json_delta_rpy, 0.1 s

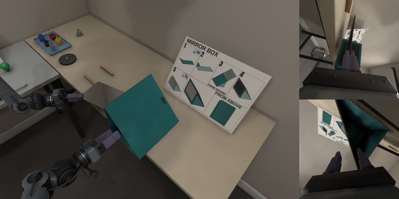R 303 -47 125, 96 25 -9, -25 74 -62, 50. L 274 285 48, 91 -41 -1, 5 10 99, 2. Base. Camera 216 -435 776, 36 54 -76, 83 -55 0

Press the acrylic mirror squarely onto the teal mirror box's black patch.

{"right": {"position": {"x": 4.1, "y": -0.3, "z": 6.8}, "rotation": {"roll": 2.9, "pitch": 3.2, "yaw": 1.2}, "grip": 0.95}, "left": {"position": {"x": -0.5, "y": -5.5, "z": 6.6}, "rotation": {"roll": -2.8, "pitch": 1.9, "yaw": 1.8}, "grip": 0.00}}
